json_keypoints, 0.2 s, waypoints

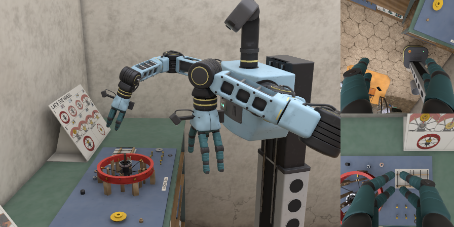R 518 -290 192, 36 -12 -93, -31 -95 0, 9, tips 19 -12 131, 19 12 131, -19 12 131, -19 -13 131. L 331 340 293, 0 0 -100, 0 -100 0, 112, tips 19 66 131, 19 -66 131, -19 -66 131, -19 66 131. Base. Camera 616 1159 683, -22 -93 -30, -97 24 -2
{"right": {"points": [475.2, -275.9, 303.6, 522.5, -276.2, 192.4, 513.6, -303.3, 192.3], "thumb": [18.6, -12.3, 131.4], "index": [18.6, 12.5, 131.0], "middle": [-18.6, 12.4, 131.0], "ring": [-18.6, -12.6, 131.0]}, "left": {"points": [331.3, 340.3, 413.3, 331.1, 274.5, 293.2, 331.1, 406.2, 293.3], "thumb": [18.6, 66.1, 131.0], "index": [18.6, -66.1, 131.0], "middle": [-18.6, -66.1, 131.0], "ring": [-18.6, 66.1, 131.0]}, "base": [0.0, 0.0, 0.000]}

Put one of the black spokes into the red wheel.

{"right": {"points": [475.2, -276.7, 282.7, 522.6, -276.2, 171.5, 513.6, -303.2, 171.2], "index": [18.6, 13.0, 131.5], "middle": [-18.6, 13.0, 131.5], "ring": [-18.6, -13.0, 131.5]}, "left": {"points": [332.1, 339.6, 413.2, 332.0, 273.9, 293.1, 332.0, 405.6, 293.3]}, "base": [0.1, -0.4, 0.000]}
